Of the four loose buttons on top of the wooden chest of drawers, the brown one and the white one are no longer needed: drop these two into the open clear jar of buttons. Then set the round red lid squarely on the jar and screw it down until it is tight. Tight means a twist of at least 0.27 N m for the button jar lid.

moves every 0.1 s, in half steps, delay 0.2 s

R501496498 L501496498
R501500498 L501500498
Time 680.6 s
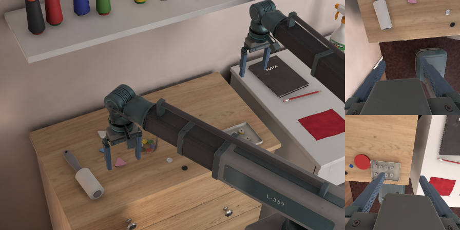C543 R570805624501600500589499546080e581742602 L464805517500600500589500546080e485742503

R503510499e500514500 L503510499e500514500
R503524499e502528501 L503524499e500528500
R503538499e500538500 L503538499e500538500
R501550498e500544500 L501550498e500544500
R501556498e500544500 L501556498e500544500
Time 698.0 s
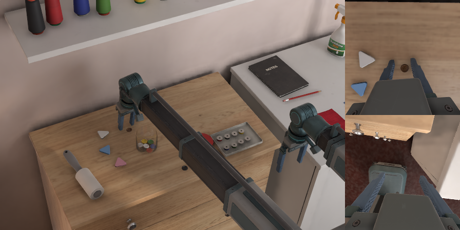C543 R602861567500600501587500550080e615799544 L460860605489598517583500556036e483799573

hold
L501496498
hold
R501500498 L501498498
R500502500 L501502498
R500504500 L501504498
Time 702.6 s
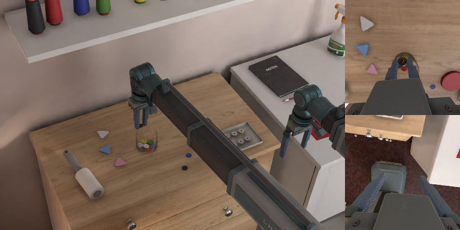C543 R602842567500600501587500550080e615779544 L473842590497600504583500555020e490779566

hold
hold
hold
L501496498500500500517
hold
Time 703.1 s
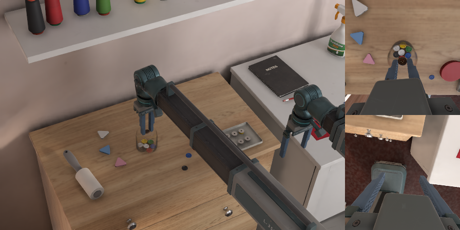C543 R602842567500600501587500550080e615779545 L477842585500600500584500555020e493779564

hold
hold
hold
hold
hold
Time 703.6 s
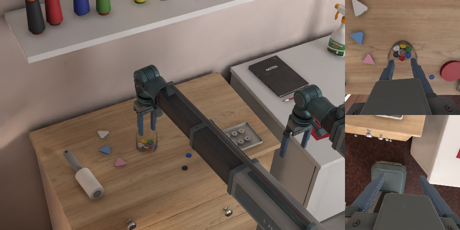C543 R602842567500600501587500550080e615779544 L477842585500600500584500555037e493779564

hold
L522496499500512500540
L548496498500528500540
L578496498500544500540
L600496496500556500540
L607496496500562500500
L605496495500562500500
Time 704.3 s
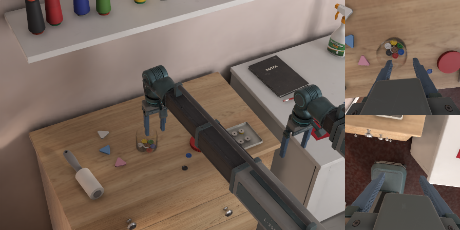C543 R602842567500600501587500550080e615779544 L490842585500600500595500532061e506779563

L604498497500560500500
L602498497500560500500
L584498496501550498500
L559498495501534498500
L530498497500518500500
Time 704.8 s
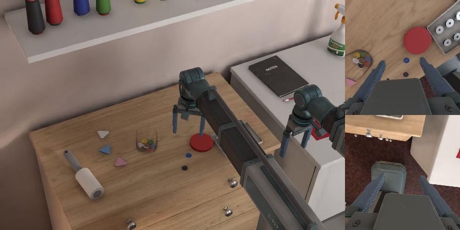C543 R602842567500600501587500550080e615779545 L515842584500600500598500480079e527779561

L510498499
hold
hold
R501498498
R501508498e500510500 L501508498e498510499
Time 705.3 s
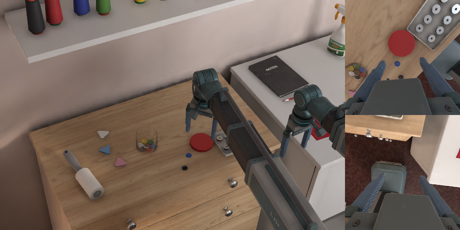C543 R602842567500600501587500550080e615779545 L523842584500600500593500464079e533779560

R501524498e500526500 L501524498e498526499
R501540498e500538500 L501540498e498538499
R501548498e500544500 L501548498e498544499
R501550498e500544500 L501550498e498544499
R501548498e500544500 L501548498e498544499
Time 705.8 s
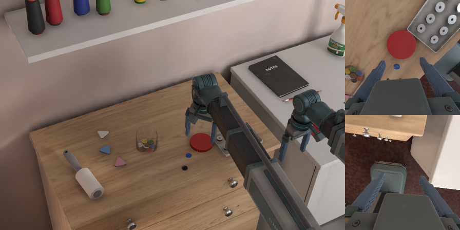C543 R602850567500600501587500550080e615787545 L523850584500600500593500465079e533787560

R501538498e500540500 L501538498e498540499
R501520498e500522500 L501520498e498522499
hold
hold
hold
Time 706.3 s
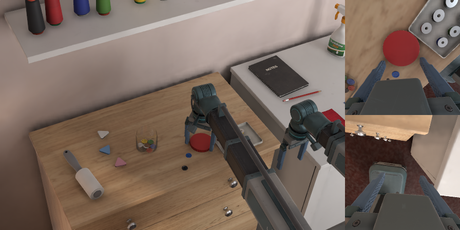C543 R602858567500600501587500550080e615795545 L523858584500600500594500465079e533795560

hold
R501500498 L501500498
R501508498e500510500 L501508498e498510499
R501516498e500520500 L501516498e498520499
R501518498e500520500 L501518498e498520499
hold
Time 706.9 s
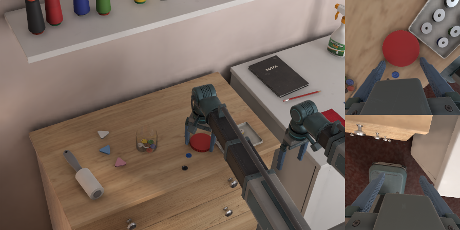C543 R602859567500600501587500550080e615796545 L523859584500600500593500465079e533796560

hold
hold
hold
hold
L501496503
L503496507
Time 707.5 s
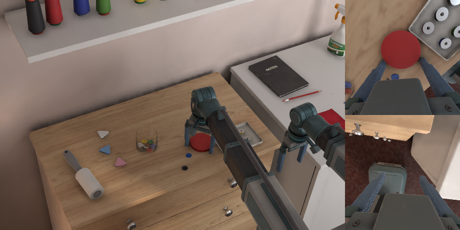C543 R602861567500600501587500550080e615798545 L523861584500600500593500465079e533798560

L506498510
L504496509
L503496507
hold
L502496501500500500490
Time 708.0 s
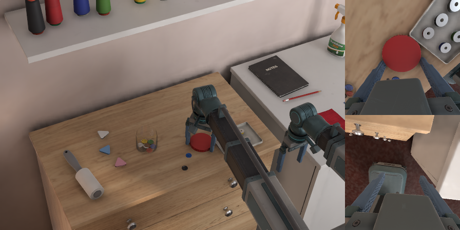C543 R602861567500600501587500550080e615798545 L524861586500600500594500465079e534798562

L501496498500500500490
L501496498500500500490
hold
L501496498500500500490
L501496498500500500490
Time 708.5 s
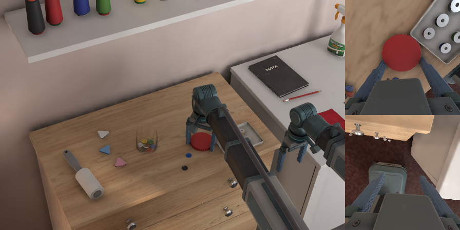C543 R602861567500600501587500550080e615798545 L524861587500600500594500465077e534798563

L499496497500500500490
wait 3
R501494498 L501492498
R501482498e500484500 L501480498e498484499
R501464498e500468500 L501464498e498468499
R499450497e500458500 L501450498e498458499
R499442497e500456500 L501442498e499456497
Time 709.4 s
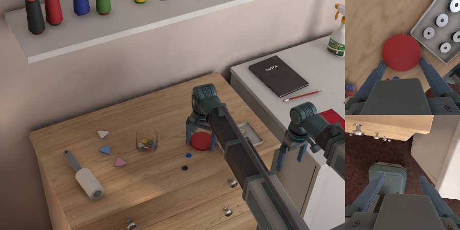C543 R602860567500600501587500550080e615797545 L524860587500600500594500465077e534797563

R501440498e500456500 L501440498e499456497
R501440498e500456500 L501440498e498456499
R501442498e500456500 L501442498e499456497
R501452498e500456500 L501452498e498456499
R501470498e500472500 L501468498e498472499
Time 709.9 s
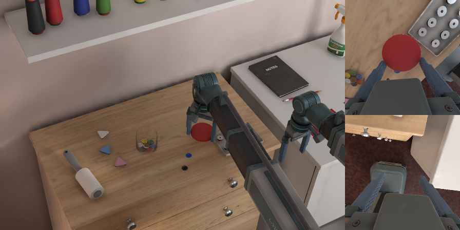C543 R602848567500600501587500550080e615785545 L524848587500600500594500465077e534785563

L501488498
hold
hold
hold
L494496499500482500500
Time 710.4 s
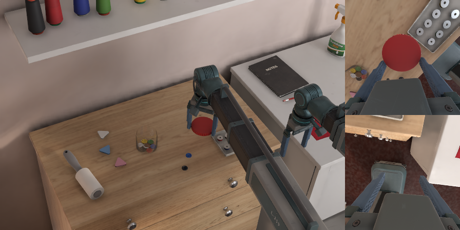C543 R602842567500600501587500550080e615779545 L524842587500600500594500465077e534779563

L484496500498462499500
L474498501498442499500
L466498503497426501500
L464496502496418500500
L464496502495418501500
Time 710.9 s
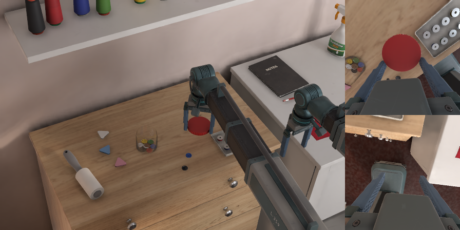C543 R602842567500600501587500550080e615779545 L521842587501600499600499490077e530779564

L464496502495418501500
L464496502496418502500
L464496502495418504500
L464496502495416504500
L464496502495418504500
